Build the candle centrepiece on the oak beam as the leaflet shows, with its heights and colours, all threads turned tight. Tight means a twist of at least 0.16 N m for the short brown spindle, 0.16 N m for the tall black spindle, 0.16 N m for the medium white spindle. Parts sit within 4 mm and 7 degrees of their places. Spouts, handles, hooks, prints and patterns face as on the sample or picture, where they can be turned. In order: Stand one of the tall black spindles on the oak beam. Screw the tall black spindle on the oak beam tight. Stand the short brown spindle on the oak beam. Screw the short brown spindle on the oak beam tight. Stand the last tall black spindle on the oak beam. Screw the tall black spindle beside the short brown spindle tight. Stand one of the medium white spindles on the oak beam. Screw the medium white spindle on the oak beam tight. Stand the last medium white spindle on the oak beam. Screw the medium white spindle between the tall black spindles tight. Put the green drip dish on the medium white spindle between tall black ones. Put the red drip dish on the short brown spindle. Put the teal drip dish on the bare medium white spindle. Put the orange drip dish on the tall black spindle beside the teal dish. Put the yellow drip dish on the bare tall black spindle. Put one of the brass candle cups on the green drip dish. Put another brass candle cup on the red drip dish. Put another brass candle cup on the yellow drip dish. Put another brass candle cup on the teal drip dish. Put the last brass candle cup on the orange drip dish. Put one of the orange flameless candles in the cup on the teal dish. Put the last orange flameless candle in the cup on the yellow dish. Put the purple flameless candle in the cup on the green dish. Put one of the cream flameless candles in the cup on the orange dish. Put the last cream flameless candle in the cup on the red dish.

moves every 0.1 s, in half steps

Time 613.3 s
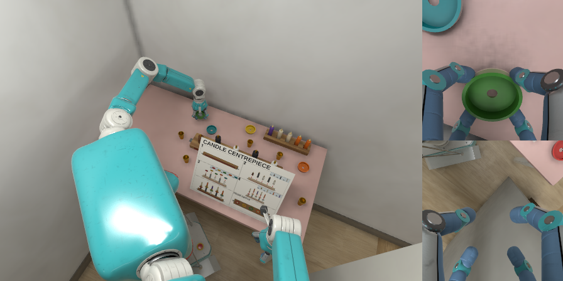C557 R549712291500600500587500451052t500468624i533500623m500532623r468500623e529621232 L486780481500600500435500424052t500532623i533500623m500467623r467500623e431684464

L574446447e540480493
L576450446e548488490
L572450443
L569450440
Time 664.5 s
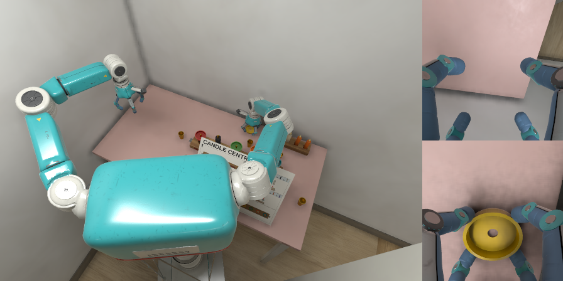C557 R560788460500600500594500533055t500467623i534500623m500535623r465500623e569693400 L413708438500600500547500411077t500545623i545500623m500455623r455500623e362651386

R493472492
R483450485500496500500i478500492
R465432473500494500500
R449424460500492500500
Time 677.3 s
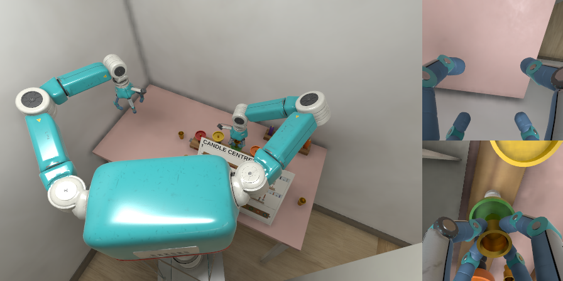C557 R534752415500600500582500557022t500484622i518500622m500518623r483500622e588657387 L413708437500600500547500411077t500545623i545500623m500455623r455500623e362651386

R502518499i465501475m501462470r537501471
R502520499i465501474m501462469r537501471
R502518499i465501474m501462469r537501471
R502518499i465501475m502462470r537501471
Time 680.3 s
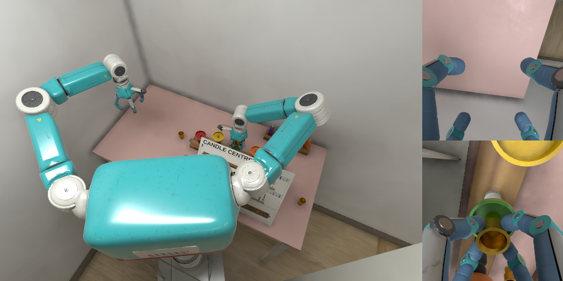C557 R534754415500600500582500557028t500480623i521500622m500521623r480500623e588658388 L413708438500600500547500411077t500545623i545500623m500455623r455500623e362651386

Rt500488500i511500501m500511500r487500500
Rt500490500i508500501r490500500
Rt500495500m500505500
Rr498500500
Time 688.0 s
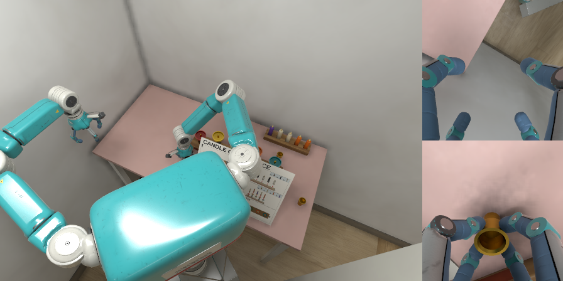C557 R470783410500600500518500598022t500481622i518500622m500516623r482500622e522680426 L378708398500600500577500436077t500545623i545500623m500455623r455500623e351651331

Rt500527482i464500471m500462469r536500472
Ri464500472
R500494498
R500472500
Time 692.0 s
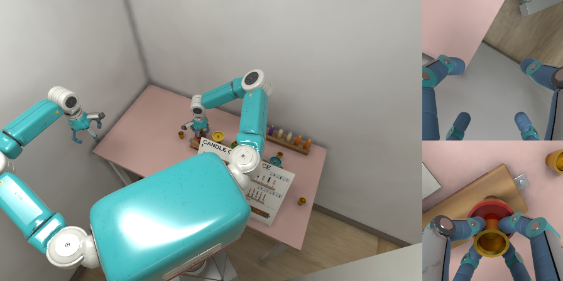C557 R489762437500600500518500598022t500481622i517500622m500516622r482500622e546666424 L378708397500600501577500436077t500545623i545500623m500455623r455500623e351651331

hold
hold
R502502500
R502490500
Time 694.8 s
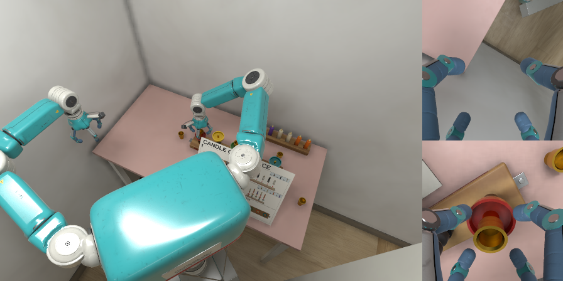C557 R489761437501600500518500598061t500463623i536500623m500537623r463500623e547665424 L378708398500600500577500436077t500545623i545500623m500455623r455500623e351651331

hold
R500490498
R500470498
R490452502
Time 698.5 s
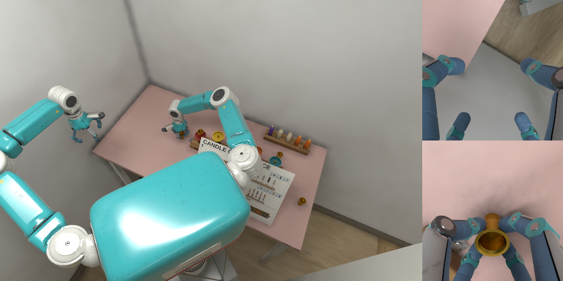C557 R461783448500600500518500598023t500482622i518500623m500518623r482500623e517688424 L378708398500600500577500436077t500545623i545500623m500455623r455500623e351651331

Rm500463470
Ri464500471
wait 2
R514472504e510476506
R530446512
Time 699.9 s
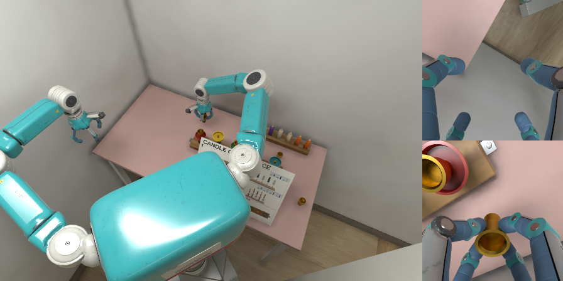C557 R495754456500600500518500598022t500482622i517500622m500517622r482500622e550665423 L378708398500600500577500436077t500545623i545500623m500455623r455500623e351651331

R561434431
R553438421
R545440415
R539444412
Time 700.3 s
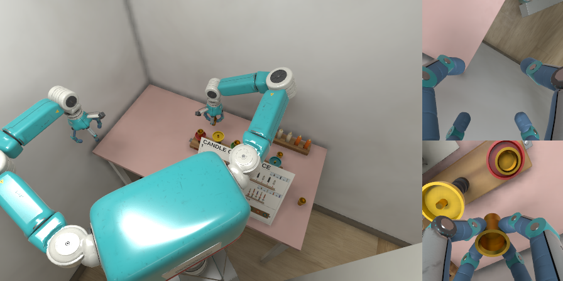C557 R507741440500600500519500598022t500482622i517500622m500517622r482500622e568655414 L378708398500600500577500436077t500545623i545500623m500455623r455500623e351651331

R531452420e550472459
R523464436
R512480464
R504492488
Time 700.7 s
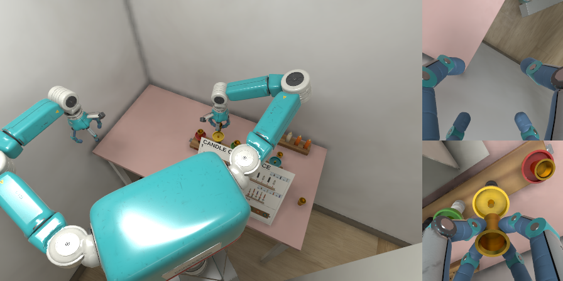C557 R512734426500600500519500598022t500482622i517500622m500517622r482500622e577651407 L378708398500600500577500436077t500545623i545500623m500455623r455500623e351651331

hold
Ri464500472m500463470r536500472
R500500498
R500514498
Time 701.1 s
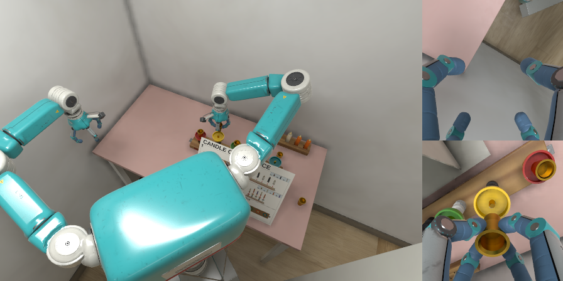C557 R512734426500600500519500598022t500482622i517500622m500517622r482500622e577651407 L378708398500600500577500436077t500545623i545500623m500455623r455500623e351651331

R498532498
R498536498
R500532498
R502524498
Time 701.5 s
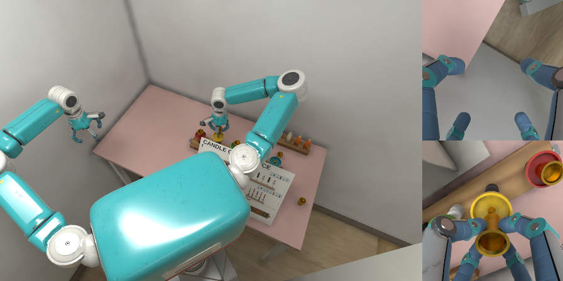C557 R512741426500600500519500598022t500482622i517500622m500517622r482500622e575654409 L378708398500600500577500436077t500545623i545500623m500455623r455500623e351651331

R502518498
R500516498
R500514498
R500508500
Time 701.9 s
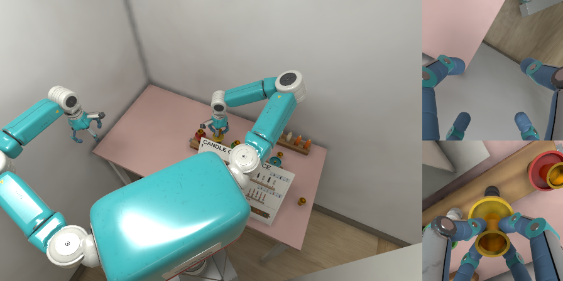C557 R512745426500600500518500598022t500482622i517500622m500517622r482500622e574656411 L378708398500600500577500436077t500545623i545500623m500455623r455500623e351651331

hold
hold
hold
R504510500
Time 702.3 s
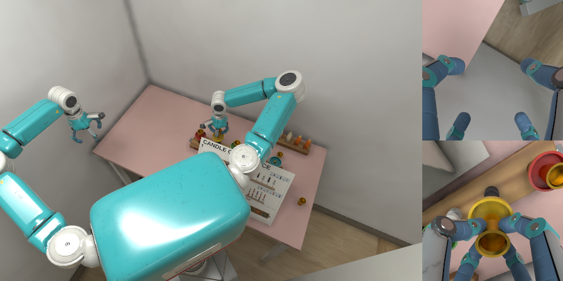C557 R511745426500600500518500598022t500482622i517500622m500517622r482500622e573656411 L378708398500600500577500436077t500545623i545500623m500455623r455500623e351651331

R504518500
R502520500
R502518500
R502518500
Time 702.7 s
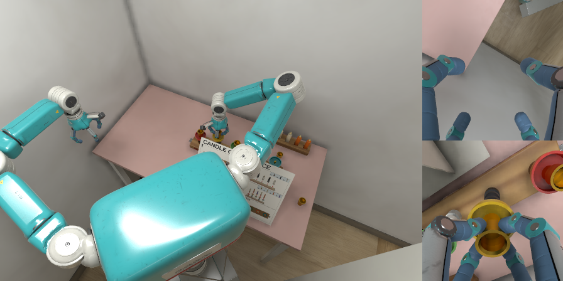C557 R512748426500600500518500598022t500482622i517500622m500517622r482500622e573657412 L378708398500600500577500436077t500545623i545500623m500455623r455500623e351651331

R502518500
hold
R504516502
hold
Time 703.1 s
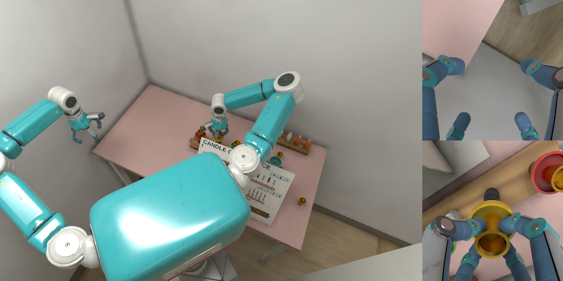C557 R511748426500600500518500598022t500482622i517500622m500517622r482500622e573657412 L378708397500600501577500436077t500545623i545500623m500455623r455500623e351651331

hold
R504502502
R504490502
R502490502
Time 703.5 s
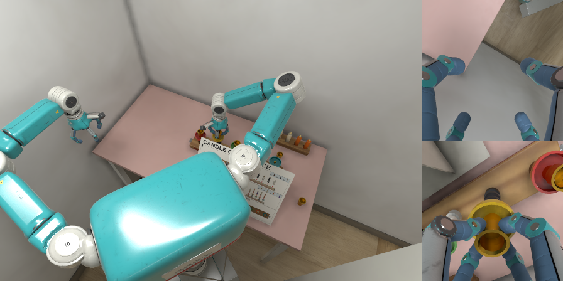C557 R512748426500600499518501598022t500482622i517500622m500517622r482500622e573657411 L378708398500600500577500436077t500545623i545500623m500455623r455500623e351651331

hold
hold
R502496498500500500500
hold
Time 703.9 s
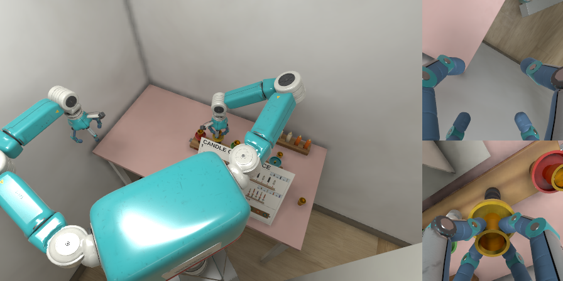C557 R512748426500600499518501598022t500482622i517500622m500517622r482500622e573657411 L378708398500600500577500436077t500545623i545500623m500455623r455500623e351651331

hold
hold
hold
hold
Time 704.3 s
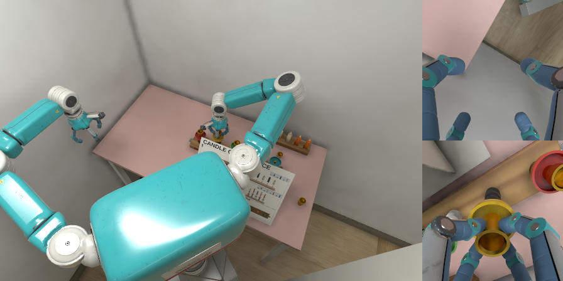C557 R512748426500600499519501598022t500482622i517500622m500517622r482500622e573657411 L378708398500600500577500436077t500545623i545500623m500455623r455500623e351651331

hold
hold
Rt500519489i472500482m500472482r528500482
R502494500t500506497i491500496m500491496r509500496
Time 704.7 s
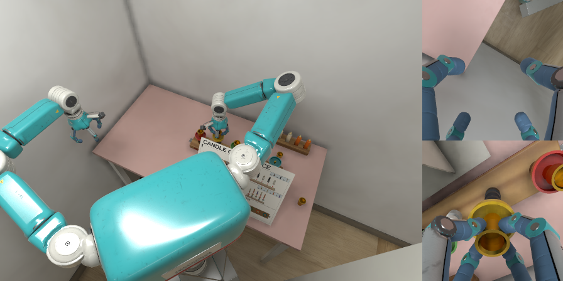C557 R512748426500600499519501598022t500482622i518500622m500517622r482500622e573657411 L378708398500600500577500436077t500545623i545500623m500455623r455500623e351651331

R502492500502500500500t500499500i501500500m500501500r499500500
Rt500498500i502500500m500502500r498500500
R500494500t500497500i502500500m500503500r497500500
Rt500496500i504500500m500504500r496500500
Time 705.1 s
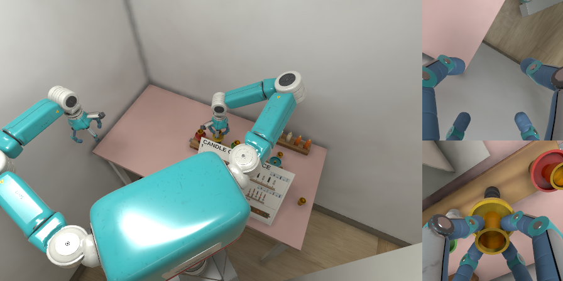C557 R512747426500600500519500598028t500479622i521500623m500520623r479500623e573657411 L378708398500600500577500436077t500545623i545500623m500455623r455500623e351651331

Rt500488500i512500500m500512500r488500500
hold
Rt500493500m500509500
hold
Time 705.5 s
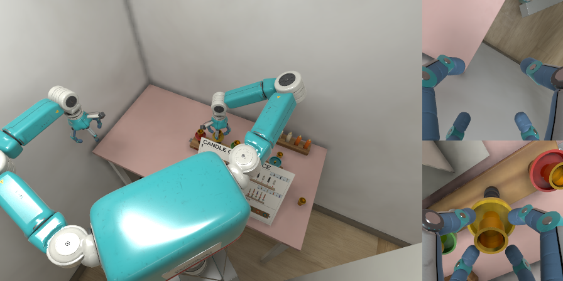C557 R512747426500600500519500598050t500468622i531500623m500530623r469500623e573657411 L378708398500600500577500436077t500545623i545500623m500455623r455500623e351651331

hold
Rt500500501
R502492498
R502466500
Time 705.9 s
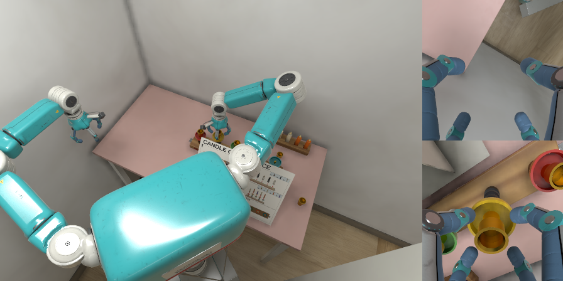C557 R512747426500600500519500598052t500467623i532500623m500532623r468500623e573657411 L378708398500600500577500436077t500545623i545500623m500455623r455500623e351651331

R508446510
R525454542
R543478575
R553504591
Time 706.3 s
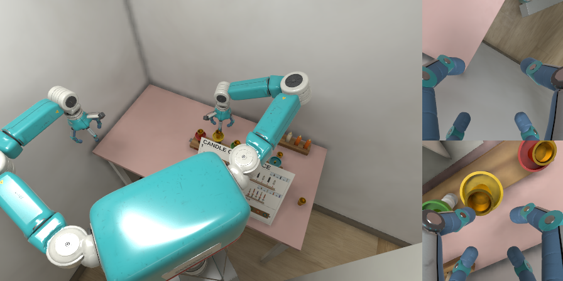C557 R517739435500600500519500598052t500467623i532500623m500532623r468500623e577654408 L378708398500600500577500436077t500545623i545500623m500455623r455500623e351651331

R553518591
R543518577
R533512558
R518506530
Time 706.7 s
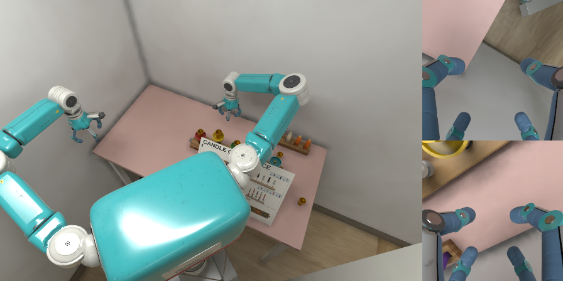C557 R526743452500600500519500598052t500468623i532500623m500532623r468500623e577658409 L378708398500600500577500436077t500545623i545500623m500455623r455500623e351651331

R506500508
hold
hold
hold
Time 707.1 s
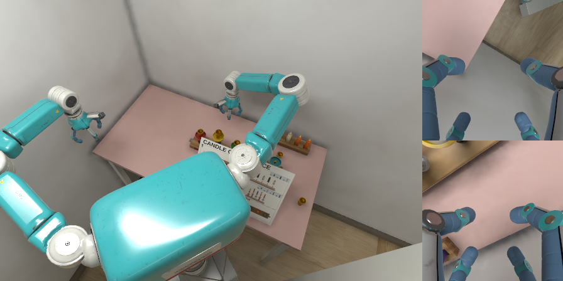C557 R527743453500600500519500598052t500468623i532500623m500532623r468500623e576658409 L378708398500600500577500436077t500545623i545500623m500455623r455500623e351651331

hold
B500500496
B498500484
B496500467
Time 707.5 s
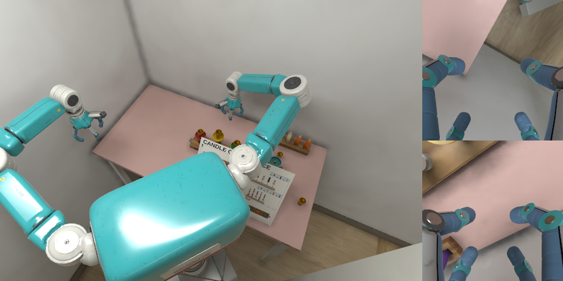C557 R531743451500600500521500598052t500468623i532500623m500532623r468500623e578658407 L380708400500600500575500434077t500545623i545500623m500455623r455500623e351651332

R506496494 L506496496 B495499452
R506498496 B495498442
R502500500 L500498502 B494496434
R502500502e498494500 B493495429
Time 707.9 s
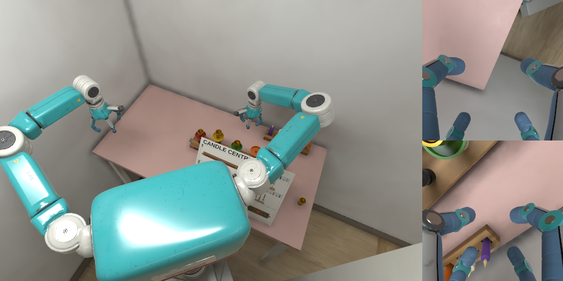C557 R555743437500600500537500593052t500468623i532500623m500532623r468500623e592658387 L397708412500600500563500423077t500545623i545500623m500455623r455500623e356651348

L502498500 B493493428
B494490431
B494488438
B495486449
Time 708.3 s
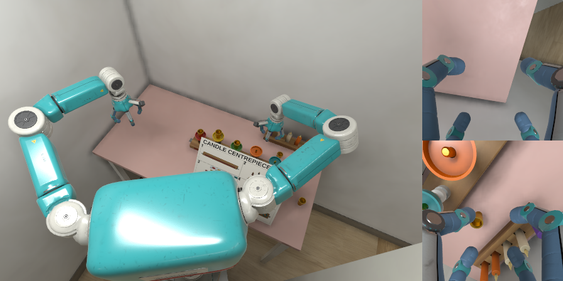C557 R575743418500600500553500585052t500468623i532500623m500532623r468500623e603657362 L416708421500600500549500413077t500545623i545500623m500455623r455500623e365651367

R498496501 B496485465
R498496501 L497496499 B498483483
hold
hold
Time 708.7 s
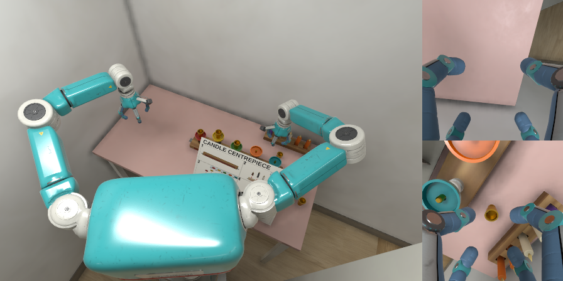C557 R580743413500600500557500582052t500468623i532500623m500532623r468500623e606657353 L421708424500600500544500410077t500545623i545500623m500455623r455500623e369651374

R499496498 L498496495
hold
L499498498
hold
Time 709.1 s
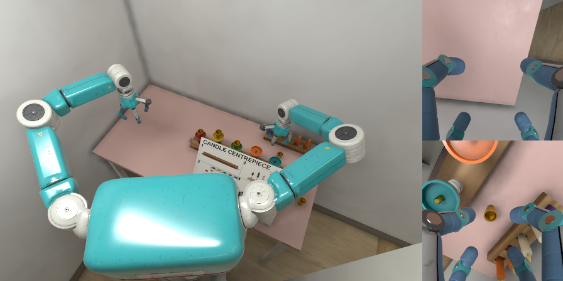C557 R580743414500600500557500582052t500468623i532500623m500532623r468500623e606657353 L420708424500600500545500411077t500545623i545500623m500455623r455500623e368651373

hold
hold
hold
R522484499500508500500t500496500i504500500m500504500r496500500 B500500500
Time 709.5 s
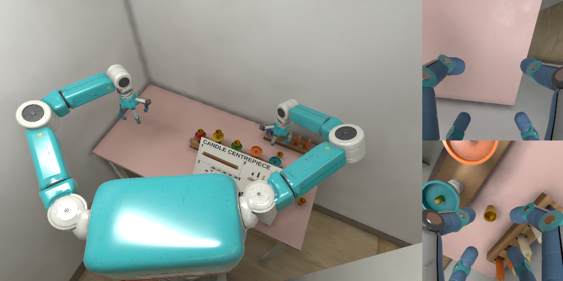C557 R580743414500600500557500582052t500468623i532500623m500532623r468500623e606657354 L420708423500600500545500411077t500545623i545500623m500455623r455500623e368651373

R544476501500516500500t500495500i505500500m500505500r495500500
R555508502500524500500
R558552497500528500500 L502496495
R543584495500530500500
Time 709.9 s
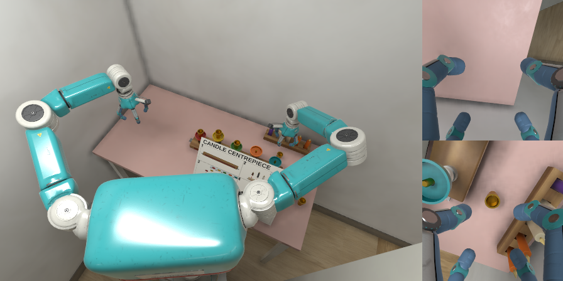C557 R592748414500600500571500570061t500463623i537500623m500537623r463500623e608659352 L420708423500600500545500411077t500545623i545500623m500455623r455500623e368651373

R522596500500528500500
R507590501500524500500 L501498502
R504572498502520499500e489532526
R501536497502512499500e492514517
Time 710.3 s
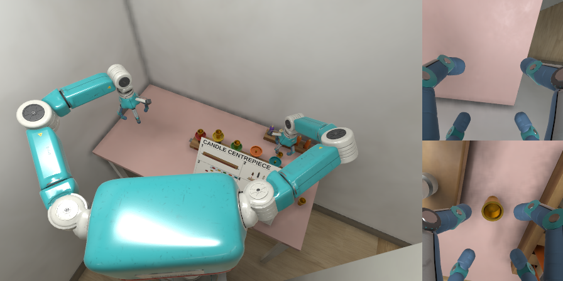C557 R593765414500600500581500558061t500463623i537500623m500537623r463500623e606667358 L420708424500600500545500411077t500545623i545500623m500455623r455500623e368651373

R499508498
hold
hold
L499498498
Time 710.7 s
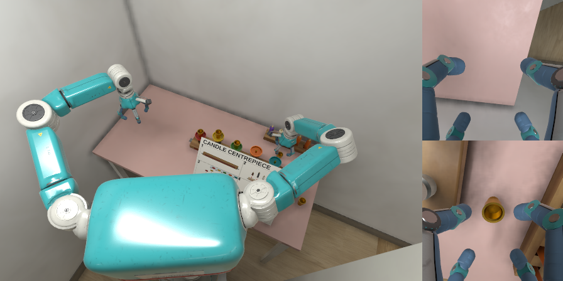C557 R593767414500600500583500556061t500463623i537500623m500537623r463500623e606667358 L421708424500600500545500411077t500545623i545500623m500455623r455500623e368651373

R500496500
R498494501 L497498497
hold
R498496501
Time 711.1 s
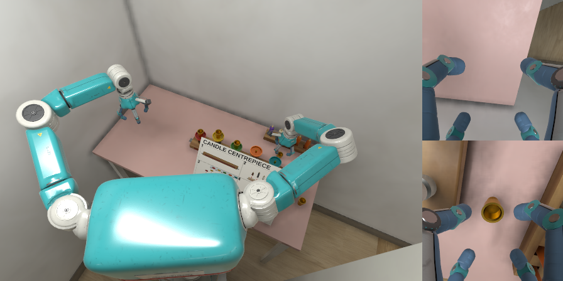C557 R593766414500600500583500556061t500463623i537500623m500537623r463500623e605667358 L420708424500600500545500411077t500545623i545500623m500455623r455500623e368651373

L501496497
hold
R501502497t500505500i496500500m500496500r504500500
R501522497i495500500m500495500r505500500
